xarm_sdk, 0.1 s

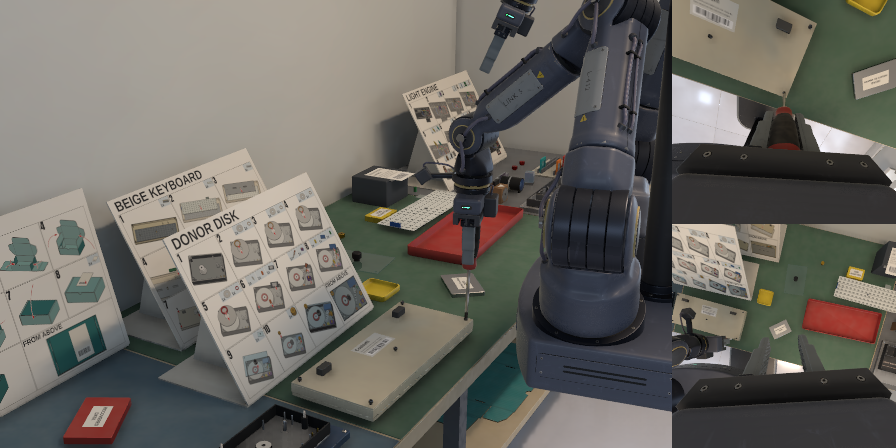R 327 -328 463, 39 5 -92, 15 -99 1, 38. L 292 -79 165, 0 0 -100, 8 -100 0, 29. Base. Camera -45 1360 754, 36 -87 -34, -93 -37 -2
right.set_servo_cartesian([326.9, -328.4, 463.2, 179.6, -23.1, 8.9])
right.set_gripper_position(296)
left.set_servo_cartesian([291.7, -78.7, 165.5, 179.8, -0.2, 4.7])
left.set_gripper_position(222)
base.move(0.0, 0.0, 0.0)

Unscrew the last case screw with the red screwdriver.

right.set_servo_cartesian([327.1, -328.3, 463.4, 179.6, -23.0, 8.9])
left.set_servo_cartesian([291.6, -80.5, 163.0, 179.8, -0.2, 35.2])
left.set_gripper_position(4)
